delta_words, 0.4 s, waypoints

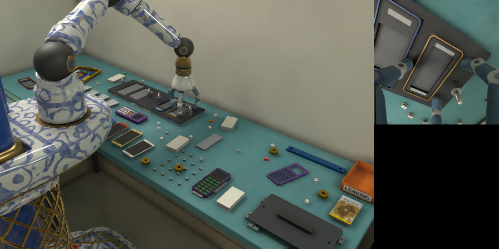R -1 684 1280, 0 100 0, 76 0 -65, 84, tips 0 -50 147, 43 25 146, -43 25 146. Base. Camera 1516, 1 51 86, 100 -2 0

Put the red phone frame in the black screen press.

R up 22 near 1 open 1t500500499i500500500m500500500 B500500500
